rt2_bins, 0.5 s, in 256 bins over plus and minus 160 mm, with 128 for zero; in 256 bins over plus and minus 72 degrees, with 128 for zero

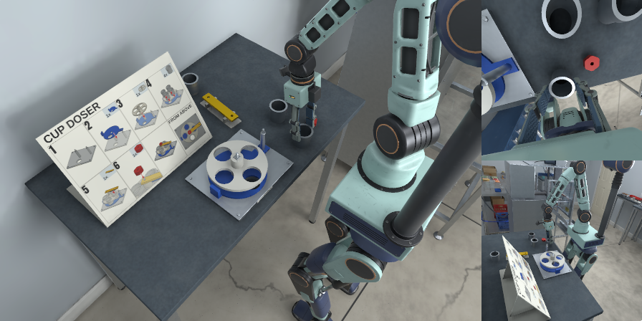R 302 -36 68, -17 0 -99, -3 -100 0, 58. Base. Camera -51 682 959, 38 -45 -81, -77 -64 0

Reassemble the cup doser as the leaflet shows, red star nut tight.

0 128 128 128 128 128 128 167 128 128 128
